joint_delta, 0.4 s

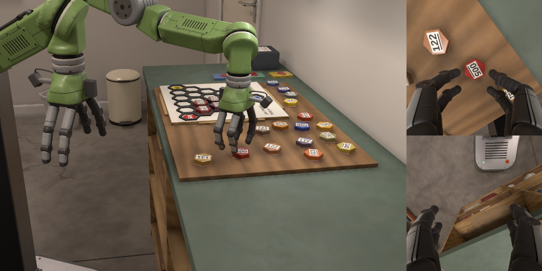R joints 7 -39 75 80 110 160 12, 392 -238 147, 0 0 -100, 0 100 0, 126, tips 18 -74 147, 18 74 147, -18 74 147, -18 -74 147. L joints -11 37 27 22 148 103 -128, 640 87 49, 0 0 -100, -28 -96 0, 51, tips 18 34 147, 18 -34 147, -18 -33 147, -18 33 147. Torso joints 792. Base. Camera 902 -1003 554, -28 87 -40, 95 31 2

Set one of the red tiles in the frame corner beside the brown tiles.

L501521461493515467509491t500495499i500506499m500506500r500494499 B500500500
